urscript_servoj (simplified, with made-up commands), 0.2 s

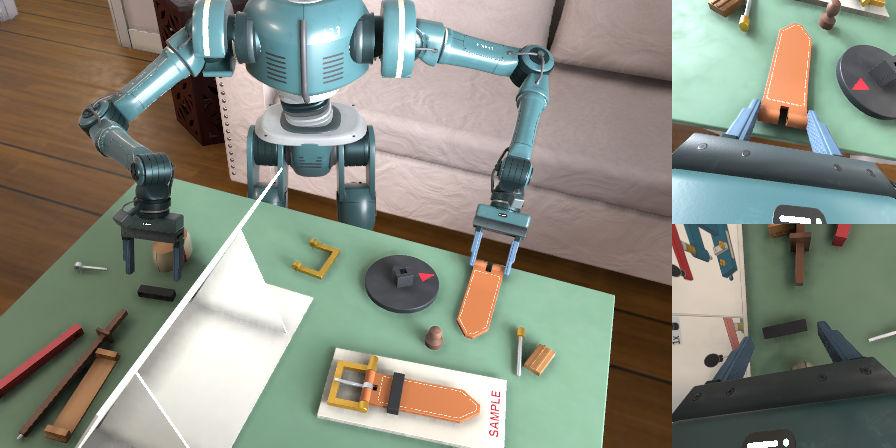R joints 55 48 -52 97 -130 86 49, 561 -291 62, 41 -7 -91, -18 -98 0, 89. L joints 5 80 -27 104 -102 22 -5, 494 401 16, 71 -27 -65, -36 -93 0, 63. Torso joints 430. Base. Camera 1421 81 979, -74 -1 -67, -1 100 0
right: servoj([0.9567, 0.8337, -0.9098, 1.6977, -2.2717, 1.5041, 0.8471])
right: rq_move(49)
left: servoj([0.0892, 1.3982, -0.4722, 1.8131, -1.7789, 0.3911, -0.0790])
left: rq_move(109)
set_torso([0.430])
set_base([0.000, 0.000, 0.0000])

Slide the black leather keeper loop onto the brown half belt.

right: servoj([0.9519, 0.8280, -0.9137, 1.6842, -2.2783, 1.4922, 0.8427])
left: servoj([0.0891, 1.3984, -0.4722, 1.8132, -1.7780, 0.3908, -0.0797])
left: rq_move(114)
set_base([0.000, 0.000, 0.0001])
